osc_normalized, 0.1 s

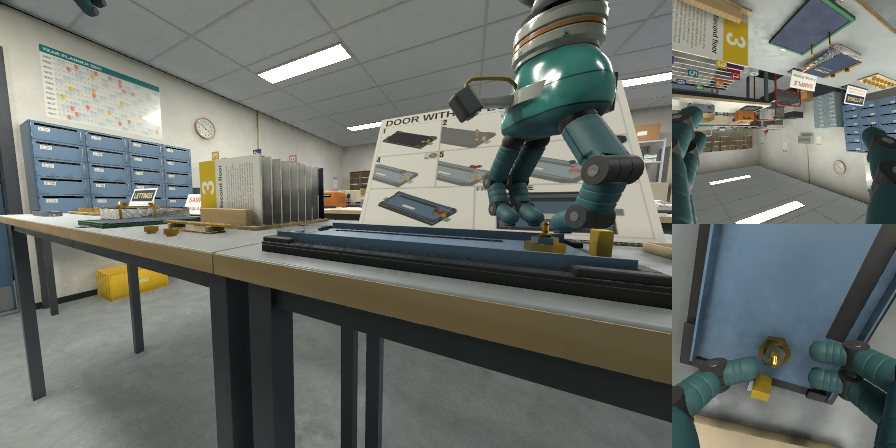R 457 27 34, 1 0 -100, 87 48 1, 36, tips 0 -28 130, 12 26 131, -12 26 131. L 206 578 335, 65 58 -50, -63 78 8, 126, tips 0 75 145, 12 -74 147, -12 -74 147. Base. Camera 166 53 59, 81 58 -9, 58 -81 0

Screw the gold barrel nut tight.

[-0.014, -0.004, -0.018, 0.002, -0.002, 0.029, 0.43, 0.000, 0.000, 0.000, 0.000, 0.000, 0.000, 0.000, 0.000, 0.000, 0.000, 0.000, 0.000, 0.000, 0.000, 0.000, -1.00, 0.000, 0.000, 0.000, 0.000, 0.000, 0.000, 0.000, 0.000, 0.000, 0.000, 0.000, 0.000]
